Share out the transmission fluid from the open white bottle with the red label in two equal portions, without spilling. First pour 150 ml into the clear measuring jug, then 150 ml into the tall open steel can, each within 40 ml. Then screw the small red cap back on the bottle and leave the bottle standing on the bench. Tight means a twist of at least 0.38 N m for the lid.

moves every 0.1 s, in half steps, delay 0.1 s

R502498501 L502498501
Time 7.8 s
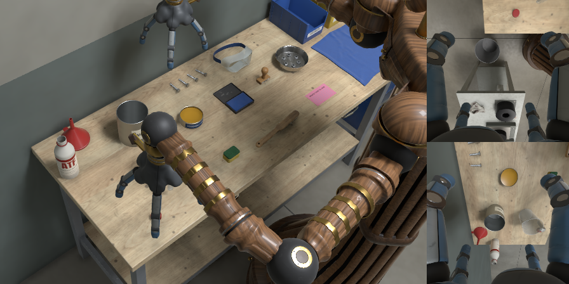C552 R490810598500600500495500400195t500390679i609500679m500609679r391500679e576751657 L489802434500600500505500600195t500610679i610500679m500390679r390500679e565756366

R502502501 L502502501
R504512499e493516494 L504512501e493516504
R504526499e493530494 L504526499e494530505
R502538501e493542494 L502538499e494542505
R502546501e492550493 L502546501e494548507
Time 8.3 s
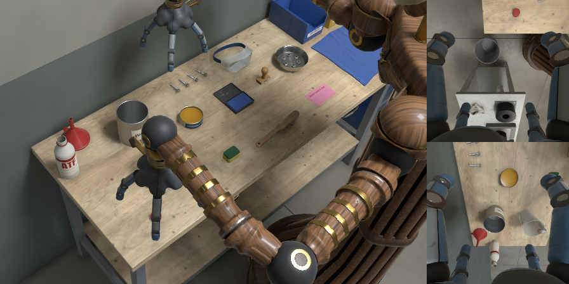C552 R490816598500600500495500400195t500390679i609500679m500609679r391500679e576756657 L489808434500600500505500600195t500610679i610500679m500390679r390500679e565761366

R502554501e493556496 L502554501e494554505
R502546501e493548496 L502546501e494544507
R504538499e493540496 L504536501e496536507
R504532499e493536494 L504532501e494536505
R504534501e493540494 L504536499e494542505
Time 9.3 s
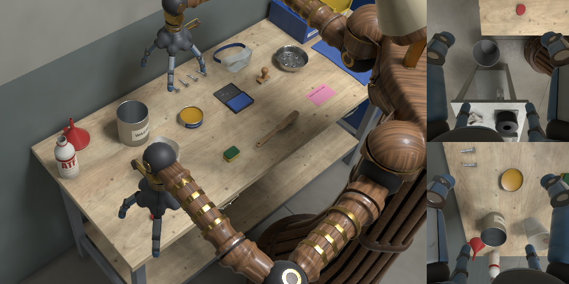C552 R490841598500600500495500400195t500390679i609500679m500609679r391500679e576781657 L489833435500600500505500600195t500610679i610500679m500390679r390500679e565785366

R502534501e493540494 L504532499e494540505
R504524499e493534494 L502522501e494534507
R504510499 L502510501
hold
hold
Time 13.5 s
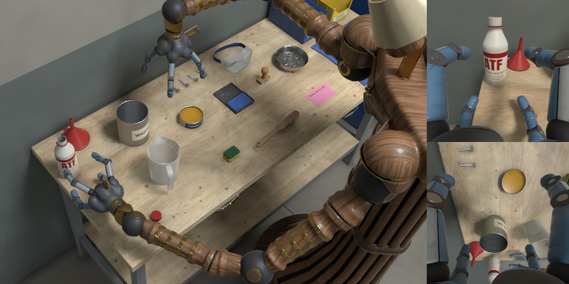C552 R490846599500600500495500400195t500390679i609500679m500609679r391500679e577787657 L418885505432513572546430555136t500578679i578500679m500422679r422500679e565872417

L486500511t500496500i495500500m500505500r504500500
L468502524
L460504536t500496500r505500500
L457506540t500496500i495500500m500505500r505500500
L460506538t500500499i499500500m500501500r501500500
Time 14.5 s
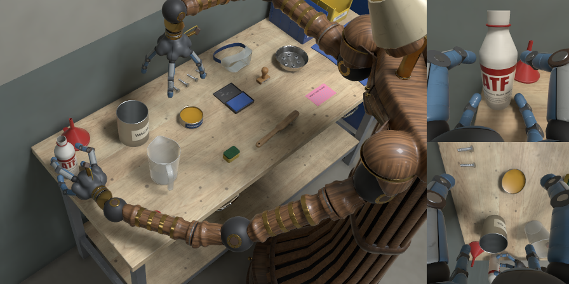C552 R490846599500600500495500400195t500390679i609500679m500609679r391500679e577787657 L401888521433512573546430554113t500567679i565500678m500435678r435500678e549860442

L495498509
hold
hold
hold
hold
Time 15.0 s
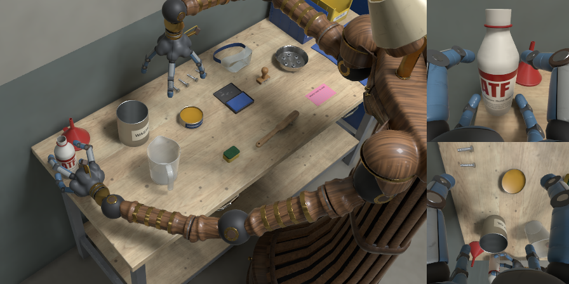C552 R490846599500600500495500400195t500390679i609500679m500609679r391500679e577787657 L400888522432513573546430555120t500570678i569500679m500431679r430500679e547859444

hold
L506496495
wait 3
Lt500495500i495500500m500505500r505500500
hold
Lt500495500i495500500m500505500r505500500
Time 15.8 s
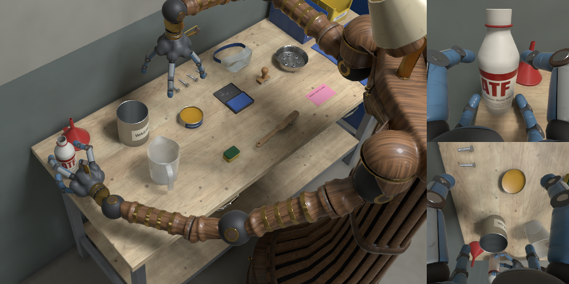C552 R490846599500600500495500400195t500390679i609500679m500609679r391500679e577787657 L400888522432513572546430555116t500568678i568500679m500432679r432500679e548859444

Lt500495500i495500500m500505500r505500500
Li495500500m500505500r505500500
Lt500495500i495500500m500505500r505500500
Lt500496500i495500500m500505500r505500500
Lt500501500i495500500m500505500r505500500
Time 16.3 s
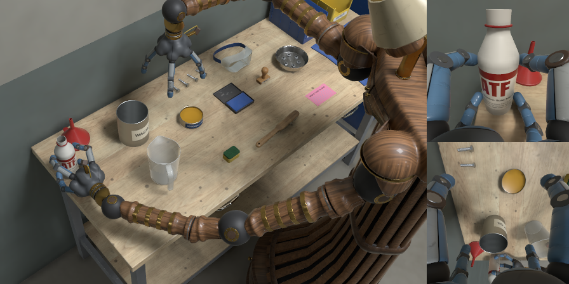C552 R490846599500600500495500400195t500390679i609500679m500609679r391500679e577787657 L400888522432513573546430555100t500560679i560500679m500440679r440500679e548859444

L505496497t500501500i499500500m500505500r499500500
Lt500495499i495500499m500505499r506500499
Lt500487497i484500496m500516496r517500496
Lt500481496i474500493m500525493r527499493
L505488497t500481495i473501492m499527492r526499492
L507474496i475504493m496524493r523496494
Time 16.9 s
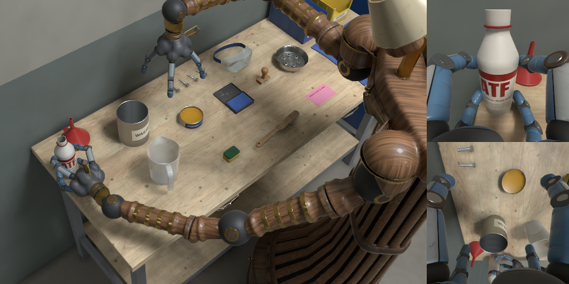C552 R490846599500600500495500400195t500390679i609500679m500609679r391500679e577787657 L400887522432513572546430555090t500556678i554495678m504446678r446503678e548859443

L508458494499502502500t500484496i477507493m494523493
L510444493499502504500i478510493r522493494
L519438493494504507500i478511493m494522493
L526440491488508513500i478512493m493522493r522492493
L531444488485510516500
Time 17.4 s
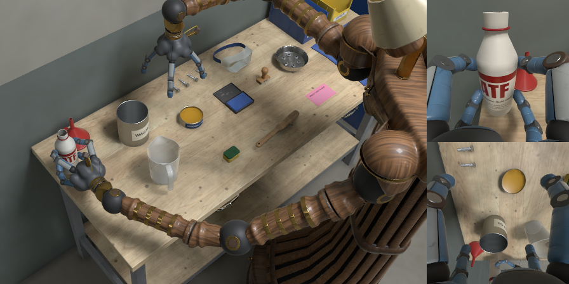C552 R490846599500600500495500400195t500390679i609500679m500609679r391500679e577787657 L403875521434513574551436557089t500555678i553495677m504447678r446504678e549859433

L536450490482512518500i478513493m492522493r522490493
L541454487482512520500
L548460485481514522500i478514493m491522493r522489493
L557468483481514522500
L561474482479514521500i478516493r522488493
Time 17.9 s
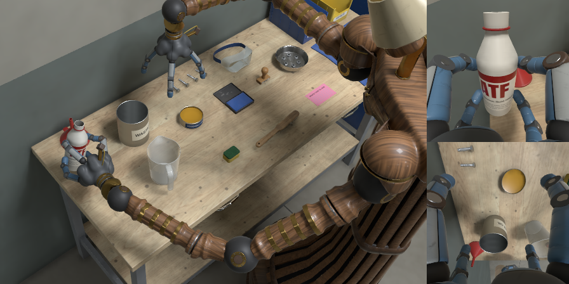C552 R490846599500600500495500400195t500390679i609500679m500609679r391500679e577787657 L415865518440515578567458561089t500555678i553495678m504447678r446503678e553859418

L564478481479514521500
L568482480479514521500i478517493m490522493r522487493
L573488479480514519500
L575492478482514520500i478518493m489522493r522486493
L577496479482514520500
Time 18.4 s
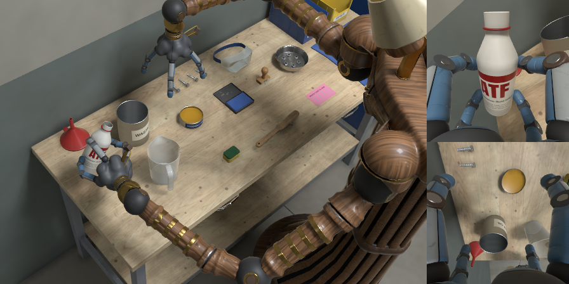C552 R490846599500600500495500400195t500390679i609500679m500609679r391500679e577787657 L434862513445520581580484558089t500556678i553496678m504447678r446503678e562862403

L576498481480514519500m488522493r522484493
L574498482480514519500
L568498482484512518500
L559500484487510515500m486522493r522483493
L552500486488510511500
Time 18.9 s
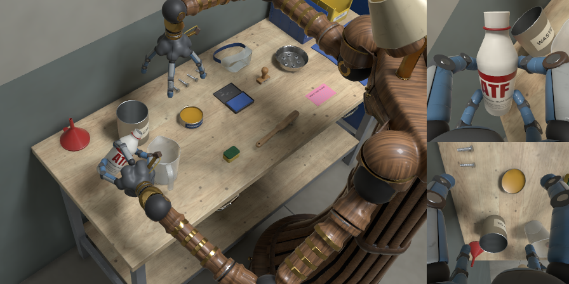C552 R490846599500600500495500400195t500390679i609500679m500609679r391500679e577787657 L453863509449525582586507550089t500556678i553496678m503447678r446503678e574866393

L543500489489508509500
L536500492491506508500
L525498493494506505500
R502498499 Li478518492m485522492
hold
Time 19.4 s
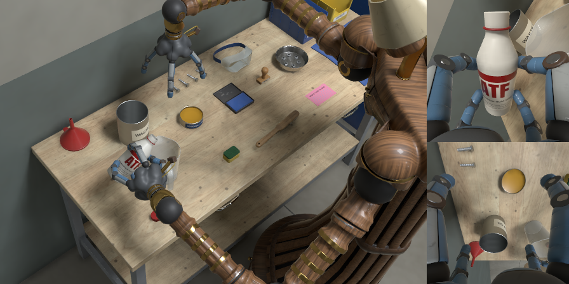C552 R490846598500600500495500400195t500390679i609500679m500609679r391500679e576787657 L461864506452528583588516545089t500556678i553496678m503447678r446503678e578867389

hold
Lm484522492
hold
L502496501
L502496501499500502500
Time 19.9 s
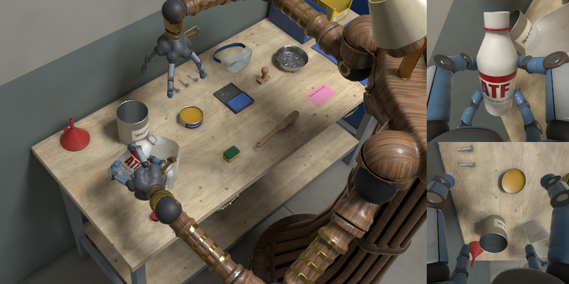C552 R490846598500600500495500400195t500390679i609500679m500609679r391500679e576787657 L460864507452528583588515545089t500556678i553496678m503447678r445503678e577866389

Li479518493m483521493r523483492
hold
hold
L501492498495500509500
L497486495489500518500
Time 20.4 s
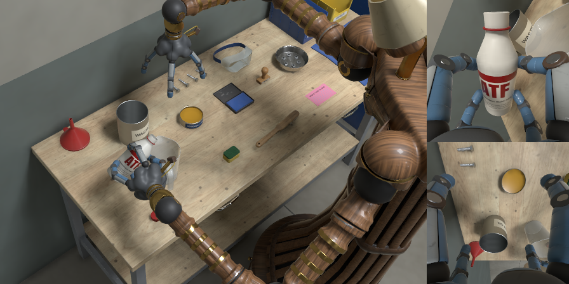C552 R490846598500600500495500400195t500390679i609500679m500609679r391500679e576787657 L460863507452528583587519545089t500556678i553496678m503447678r445503678e577866389

L497484495485498523500
L499484496484498527500
L501484498484500527500
L501486498484500527500
L501490498485500523500t500481495i474504492m497525492r527497492
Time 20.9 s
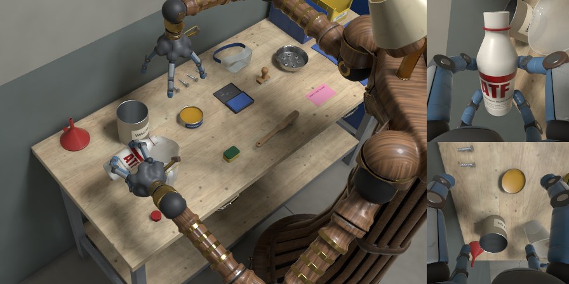C552 R490846598500600500495500400195t500390679i609500679m500609679r391500679e576787657 L459860506444528578580545540089t500556678i553496678m503447678r445503678e577864387

L502490499488500519500
L502492499489500518500
L502494499491500516500
L502494499494500513500
L504496499495500509500
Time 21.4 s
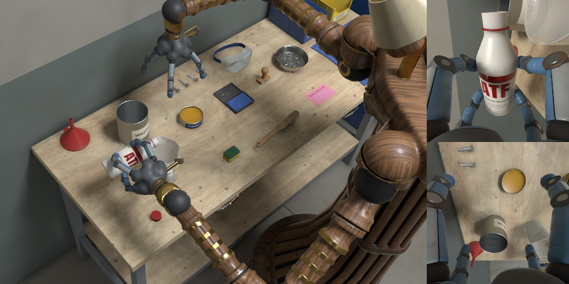C552 R490846598500600500495500400195t500390679i609500679m500609679r391500679e576787657 L458859506440527575571561535087t500556678i552494677m503449678r446506678e578864386

L504496499493500508500
L504496499495500509500
L502496499496500507500
L502496499496500505500
L504496499496500505500
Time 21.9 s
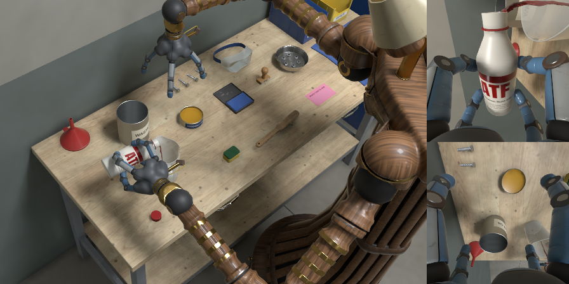C552 R490846598500600500495500400195t500390679i609500679m500609679r391500679e576787657 L458859506438526574567567532087t500556678i552494677m503449678r446506678e578864386

hold
L502496499499500502500
hold
hold
hold
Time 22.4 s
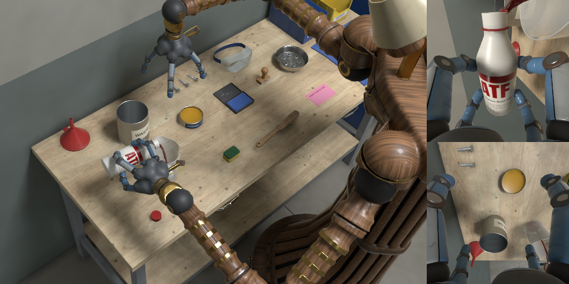C552 R490846598500600500495500400195t500390679i609500679m500609679r391500679e576787657 L458859506438526574566569531087t500556678i552494677m503449678r446506678e578864386

hold
hold
L504496499499500504500
L504496499496500505500
hold
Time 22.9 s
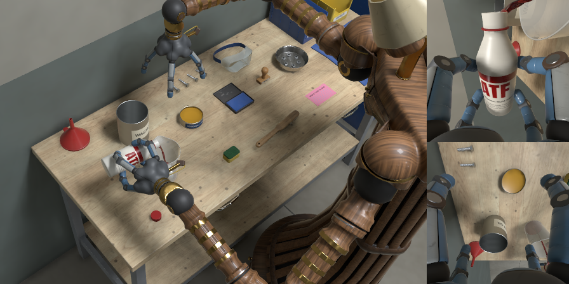C552 R490846598500600500495500400195t500390679i609500679m500609679r391500679e576787657 L459858506437526573565570530087t500556678i552494677m503449678r446506678e578864386

hold
hold
hold
hold
hold
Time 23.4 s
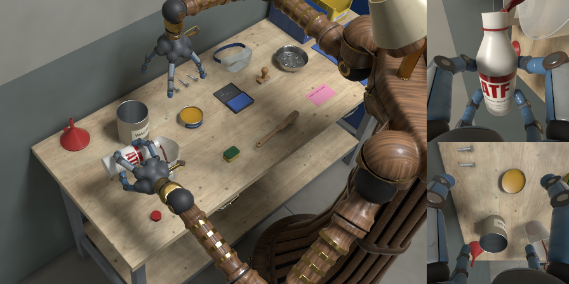C552 R490846598500600500495500400195t500390679i609500679m500609679r391500679e576787657 L459858506437526573565570530087t500556678i552494677m503449678r446506678e578864386

hold
hold
hold
hold
L504496499499500504500
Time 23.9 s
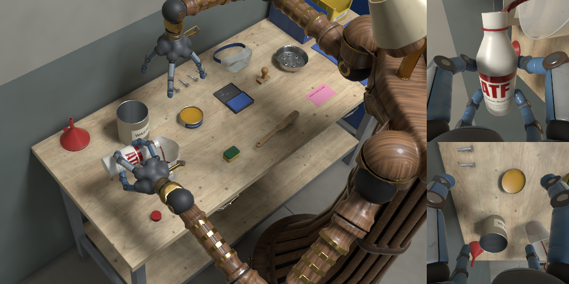C552 R490846598500600500495500400195t500390679i609500679m500609679r391500679e576787657 L459858506437526573565570530087t500556678i552494677m503449678r446506678e578864386

L504496501498500506500
hold
hold
hold
hold
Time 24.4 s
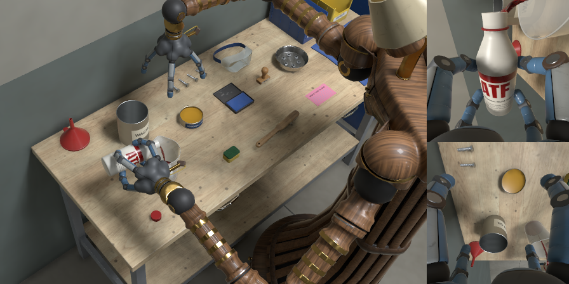C552 R490846599500600500495500400195t500390679i609500679m500609679r391500679e576787657 L459858506437525573563572529087t500556678i552494677m503449678r446506678e579865386

hold
hold
hold
hold
hold
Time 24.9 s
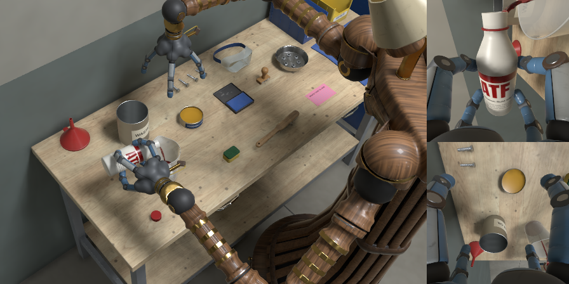C552 R490846598500600500495500400195t500390679i609500679m500609679r391500679e576787657 L459858506437525573563572529087t500556678i552494677m503449678r446506678e579865386

hold
L503498497504500495500
L501498496507500490500
L501498498511500484500
L501500498514500481500
